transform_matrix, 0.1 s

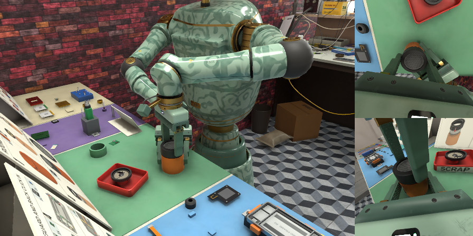R 498 287 31, 62 73 -27, 76 -65 -1, 63. L 498 288 75, 0 0 -100, -17 -99 0, 63. Base. Camera 902 844 478, -55 -72 -42, -78 62 -3
right matrix: 0.181 0.761 0.623 0.498 0.204 -0.648 0.733 0.287 0.962 -0.006 -0.273 0.031; gripper: 0.063
left matrix: 0.985 -0.172 0.003 0.498 -0.172 -0.985 -0.003 0.288 0.004 0.003 -1.000 0.075; gripper: 0.063
base: 0.000 0.000 0.000

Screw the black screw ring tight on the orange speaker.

right matrix: 0.180 0.762 0.622 0.498 0.204 -0.647 0.735 0.287 0.962 -0.005 -0.272 0.031; gripper: 0.053
left matrix: 0.804 -0.595 0.004 0.498 -0.595 -0.804 0.005 0.287 0.000 -0.007 -1.000 0.075; gripper: 0.053
